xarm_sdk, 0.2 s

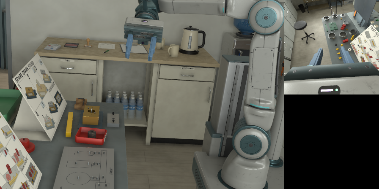R 99 -383 492, 80 -13 -59, -15 -99 1, 52. Base. Camera 1093 -444 734, -94 8 -34, 5 100 9
arm.set_servo_cartesian([99.1, -383.0, 491.8, 178.8, -54.0, -7.8])
arm.set_gripper_position(402)
base.move(0.0, 0.0, 0.0)

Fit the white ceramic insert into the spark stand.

arm.set_servo_cartesian([98.2, -383.0, 491.9, 178.8, -54.0, -7.9])
base.move(47.3, 0.0, 0.0)
